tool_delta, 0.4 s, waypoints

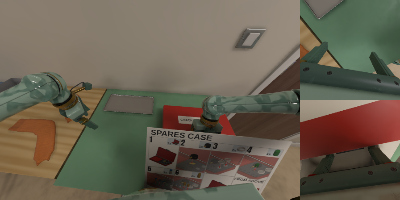R 250 507 178, -4 93 -36, 100 0 -10, 88. L -275 396 249, 13 98 11, 63 0 -78, 110. Base. Head -5 48. Camera 1359, 0 74 67, 100 0 0

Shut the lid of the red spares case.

R496500480500490499500 L500500500 B500500500
